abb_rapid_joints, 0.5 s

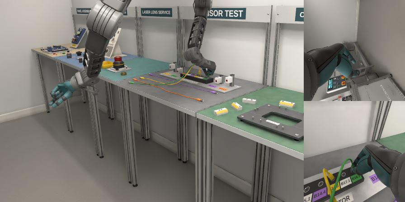R joints 21 51 -109 99 -148 90 70, 56 -415 63, 25 -51 -82, -89 -46 2, 0, tips 15 38 125, 16 58 127, 7 46 62, -10 43 55. L joints 8 49 -57 82 -44 -48 53, 471 436 100, 35 73 -58, -90 43 0, 15, tips 15 -26 124, 15 -68 126, 6 -44 75, -10 -40 66. Torso joints 674. Base. Camera -573 1277 539, 50 -80 -34, -86 -51 -6
T_ROB_R: MoveAbsJ [21.4,51.3,-109.3,99.0,-147.8,90.0,70.1], vmax, fine, tool0;
T_ROB_R: g_MoveTo 0.0;
T_ROB_R: Set_thumb [14.5,38.2,124.5];
T_ROB_R: Set_index [16.1,58.3,127.3];
T_ROB_R: Set_middle [6.6,45.6,62.2];
T_ROB_R: Set_ring [-9.8,43.2,55.4];
T_ROB_L: MoveAbsJ [8.2,48.6,-57.2,81.6,-43.7,-47.8,53.0], vmax, fine, tool0;
T_ROB_L: g_MoveTo 15.0;
T_ROB_L: Set_thumb [15.0,-25.6,124.3];
T_ROB_L: Set_index [15.2,-67.7,125.6];
T_ROB_L: Set_middle [6.5,-43.5,74.8];
T_ROB_L: Set_ring [-9.8,-40.2,66.3];
Set_torso [673.6];
Set_base [0.0,0.0,0.0];

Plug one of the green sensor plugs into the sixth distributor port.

T_ROB_R: MoveAbsJ [21.4,51.1,-109.3,98.8,-147.9,90.1,70.1], vmax, fine, tool0;
T_ROB_R: g_MoveTo 2.2;
T_ROB_R: Set_thumb [15.0,33.8,125.0];
T_ROB_R: Set_index [16.1,62.7,127.4];
T_ROB_R: Set_middle [6.5,45.7,62.1];
T_ROB_R: Set_ring [-9.8,43.3,55.3];
T_ROB_L: MoveAbsJ [8.3,48.5,-57.3,81.4,-43.7,-47.8,53.0], vmax, fine, tool0;
T_ROB_L: g_MoveTo 14.8;
T_ROB_L: Set_thumb [14.6,-25.9,124.7];
T_ROB_L: Set_index [15.0,-68.0,125.6];
T_ROB_L: Set_middle [6.0,-43.6,74.4];
T_ROB_L: Set_ring [-9.8,-40.1,65.7];
